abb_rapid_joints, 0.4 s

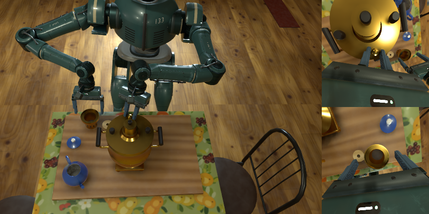R joints 66 64 -81 131 -123 79 65, 393 -225 122, 31 2 -95, 7 -100 0, 106. L joints 89 14 -77 90 -104 90 51, 501 -27 263, 26 -15 -95, -40 -91 3, 27. Torso joints 375. Base. Camera 1141 31 1152, -61 5 -79, -3 100 9
T_ROB_R: MoveAbsJ [65.8,63.5,-81.0,130.8,-122.5,79.3,64.9], vmax, fine, tool0;
T_ROB_R: g_MoveTo 105.9;
T_ROB_L: MoveAbsJ [88.8,13.7,-77.5,90.0,-103.9,89.9,51.1], vmax, fine, tool0;
T_ROB_L: g_MoveTo 26.9;
Set_torso [375.3];
Set_base [0.0,0.0,0.0];

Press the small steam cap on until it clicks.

T_ROB_L: MoveAbsJ [89.7,13.8,-76.8,90.0,-103.0,90.8,51.0], vmax, fine, tool0;
